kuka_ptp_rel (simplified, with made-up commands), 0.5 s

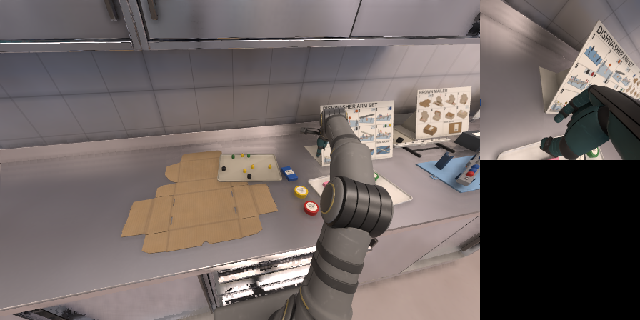R joints 41 26 16 66 -20 53 21, 538 -296 157, 0 -1 -100, 73 -68 1, 16, tips 13 20 105, 13 59 106, 5 36 62. Torso joints 463. Base. Camera 25 141 565, 78 -16 -61, -20 -98 0

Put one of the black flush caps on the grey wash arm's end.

PTP_REL {A1 0.05, A2 0.04, A3 0.01, A4 -0.04, A5 0.04, A6 0.00, A7 -0.06}
GRIP(15.1)
SET_base({forward 2.1, left 43.9, turn_left -0.01})
